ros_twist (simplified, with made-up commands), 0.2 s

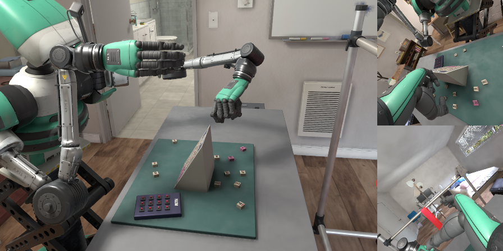R 498 8 440, 55 83 -13, 84 -53 15, 96, tips 15 -12 123, 21 106 124, 4 106 125, -13 107 122, -28 104 102. L 582 226 175, 14 -10 -98, 55 84 0, 16, tips 18 -25 107, 17 -68 108, 6 -43 74, -10 -40 66, -21 -39 60. Camera 837 -592 575, -39 81 -43, 91 42 -4

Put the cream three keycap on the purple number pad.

right_twist: {linear: {x: 0.000, y: 0.000, z: 0.000}, angular: {x: 0.00, y: 0.00, z: 0.00}}
right_gripper: {position: 0.096}
right_thumb: {thumb_x: 0.000, thumb_y: 0.000, thumb_z: 0.000}
right_index: {index_x: 0.000, index_y: 0.000, index_z: 0.000}
right_middle: {middle_x: 0.000, middle_y: 0.000, middle_z: 0.000}
right_ring: {ring_x: 0.000, ring_y: 0.000, ring_z: 0.000}
right_little: {little_x: 0.000, little_y: 0.000, little_z: 0.000}
left_twist: {linear: {x: 0.067, y: -0.012, z: -0.127}, angular: {x: 0.09, y: 0.15, z: 0.66}}
left_gripper: {position: 0.016}
left_thumb: {thumb_x: 0.000, thumb_y: 0.000, thumb_z: 0.000}
left_index: {index_x: 0.000, index_y: 0.000, index_z: 0.000}
left_middle: {middle_x: 0.000, middle_y: 0.000, middle_z: 0.000}
left_ring: {ring_x: 0.000, ring_y: 0.000, ring_z: 0.000}
left_little: {little_x: 0.000, little_y: 0.000, little_z: 0.000}
